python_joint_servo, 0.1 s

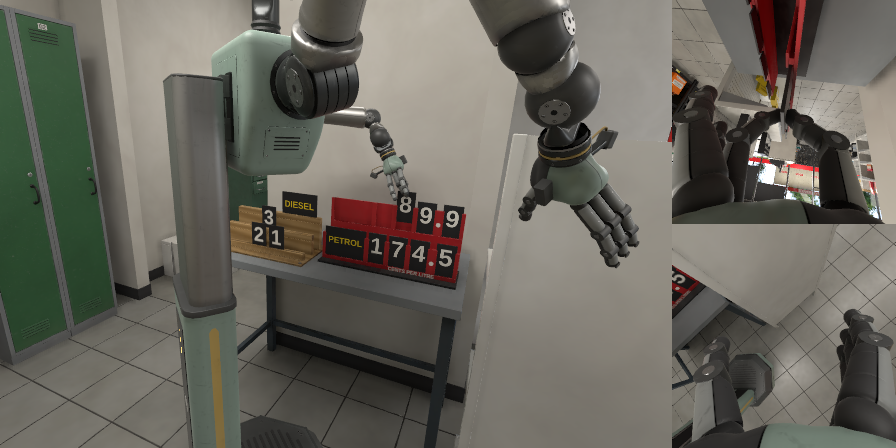R joints 17 142 -69 126 7 16 -159, 354 -563 382, 58 8 -81, 0 -100 -10, 126, tips 0 -75 145, 23 74 147, 0 74 147, -23 74 147. L joints 83 45 -87 88 -57 8 -12, 641 140 288, 22 -50 -84, 84 54 -10, 0, tips 0 9 144, 23 -80 145, 0 -6 146, -23 -78 145. Torso joints 891. Base. Camera -239 -831 529, 49 82 -28, 86 -50 4
right.servo_j([0.289, 2.475, -1.200, 2.204, 0.122, 0.281, -2.768])
right.gripper.move(0.126)
right.move_thumb(0.000, -0.075, 0.145)
right.move_index(0.023, 0.074, 0.147)
right.move_middle(0.000, 0.074, 0.147)
right.move_ring(-0.023, 0.074, 0.147)
left.servo_j([1.442, 0.785, -1.521, 1.538, -0.992, 0.144, -0.207])
left.gripper.move(0.000)
left.move_thumb(0.000, 0.009, 0.144)
left.move_index(0.023, -0.080, 0.145)
left.move_middle(0.000, -0.006, 0.146)
left.move_ring(-0.023, -0.078, 0.145)
torso.move(0.891)
base.move(0.000, 0.000, 0.000)

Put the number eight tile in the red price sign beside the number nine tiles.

right.servo_j([0.289, 2.472, -1.200, 2.202, 0.122, 0.282, -2.768])
left.servo_j([1.401, 0.778, -1.534, 1.519, -0.949, 0.126, -0.234])
left.move_thumb(0.000, -0.013, 0.131)
left.move_index(0.023, -0.079, 0.145)
left.move_middle(0.000, 0.027, 0.124)
